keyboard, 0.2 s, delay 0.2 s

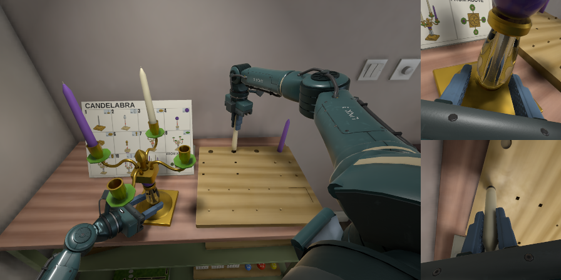R 104 410 635, 0 100 0, 52 0 -85, 16. L -187 523 361, 57 33 75, 79 0 -61, 54. Base. Head -35 37. Camera 567, 0 61 80, 100 0 0

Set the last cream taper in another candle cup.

R> a22 r29 s13 q1 x16 L> x1
